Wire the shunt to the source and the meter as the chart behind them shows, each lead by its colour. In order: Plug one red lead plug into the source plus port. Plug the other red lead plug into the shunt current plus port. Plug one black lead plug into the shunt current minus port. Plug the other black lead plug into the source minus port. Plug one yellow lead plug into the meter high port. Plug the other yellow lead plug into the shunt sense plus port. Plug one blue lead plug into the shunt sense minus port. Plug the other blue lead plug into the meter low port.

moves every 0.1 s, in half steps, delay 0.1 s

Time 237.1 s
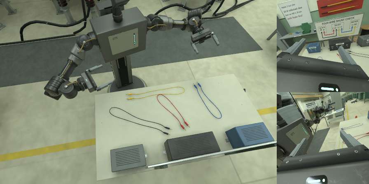C561 R456667372583507555553516417110e361707366 L606659412521507403410540483110e616694519

hold
B503500495
B511500482
B521499464
R500502493 L499502490 B531499448
R497504489 B537498438
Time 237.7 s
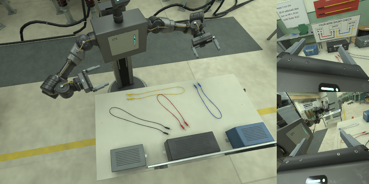C561 R451666368587507549547516413110e357707367 L603659398515507401409540489110e619694507

L497500492 B541498432
B541497430
B538498437
B532498447
B522499464
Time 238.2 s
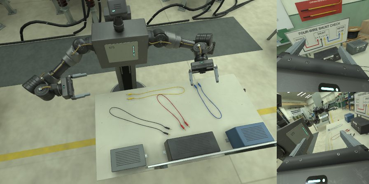C561 R429667352596507526524516404110e337707377 L584660343490507401409540512110e627693443

R503498507 L503498507 B511499481
L504496511
R505496507 L504498511
hold
hold
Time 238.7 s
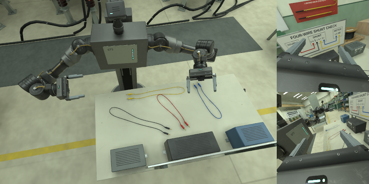C561 R426667352597507523521516404110e335707378 L581659338487507401410540515110e627694435

hold
hold
hold
hold
R500500500
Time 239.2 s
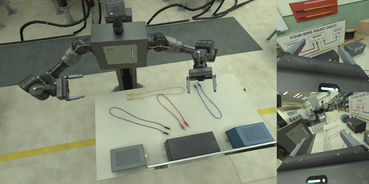C561 R426667352597507523521516404110e335707378 L581659338487507401410540515110e627694435

hold
hold
L507516483504496503460 B500500500
L516534462507492504460
L525560438513484507460
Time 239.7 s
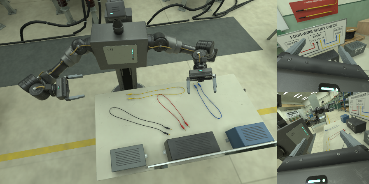C561 R426667352597507523521516404110e335707378 L582661336488508401409539514110e627694434

L529578428515480509460
L529594426518476512460e487524451
L524604431520476512460e480540439
L517610444522474515472
L511618457523472517500
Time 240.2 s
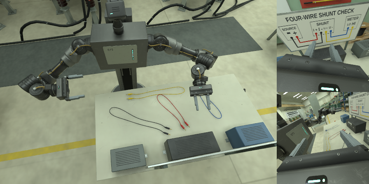C561 R426667351597507523521516404110e335707378 L588681320504521402405530503038e625697426

L503624474523470519500
L494624489523472519500
L486624507523474519500e483506462
L480622518523474519500e496478460
L476622530522474521500e498466457
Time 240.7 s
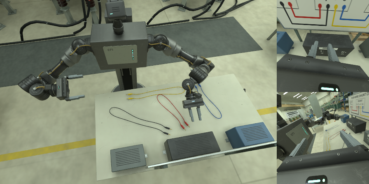C561 R426667351597507523521516404110e335707378 L587710316520541411402516486032e620705415

L473622533522474523500e495470446
L473622535520476522500e486480446
L476618530518478520500e485490452
L482610521515482517500e491500476
L489596512511488515500e497508504
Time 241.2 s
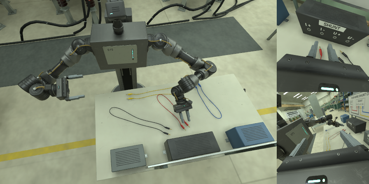C561 R426667351597507523521516404110e335707378 L581738323528558423405504469032e618699404

L497572504508494510500e504516523
L500548498e504516529
L501524496
L500508498500500500500
hold
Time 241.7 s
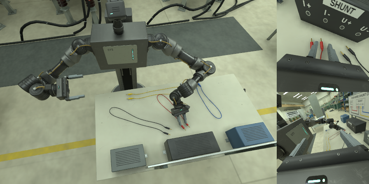C561 R426667351597507523521516404110e335707378 L580752323528563427407500464032e618702407

hold
hold
L502518492500502500500
L505534483
L507542483500502500500
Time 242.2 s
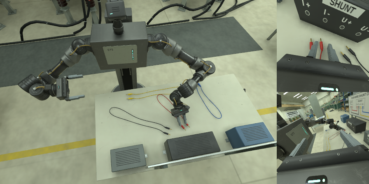C561 R426667351597507523521516404110e335707378 L580753322528563427406500465032e618703408

L507532487
L504520493
hold
hold
hold
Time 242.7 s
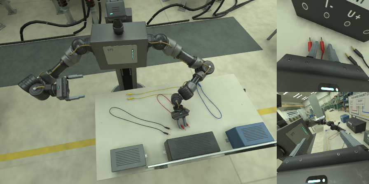C561 R426667351597507523521516404110e335707378 L581759320527563427406500465032e619705411

L500500500500500500468
hold
hold
L500498500
hold
hold
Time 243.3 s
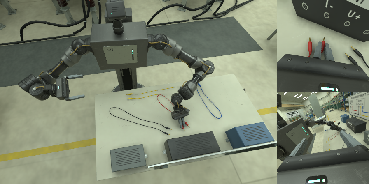C561 R426667351597507523521516404110e335707378 L581759320527563427406500465011e619705411

L500488502500502500500
L497466504
L506440509500504500500
L522420515500504500500
L551428518500506500500
